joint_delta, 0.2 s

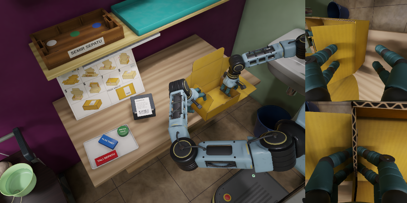R joints 81 26 -104 82 84 -71 -33, 498 -105 776, 0 0 -100, -1 100 0, 0, tips 17 -6 130, 19 6 130, -19 5 130, -19 -8 130. L joints 61 50 -66 94 98 -73 -55, 495 146 875, -1 -53 -85, 1 85 -53, 68, tips 19 42 131, 19 -42 131, -19 -42 131, -19 42 131. Torso joints 659. Base. Camera -1 688 1786, 54 -32 -78, -56 -82 -5

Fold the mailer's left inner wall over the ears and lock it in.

R490497496491496511495500t502520489i500471481m500472481r500529481 L596377408474370416634503t500500500i500498500m500500500r500500500 T498 B500500500
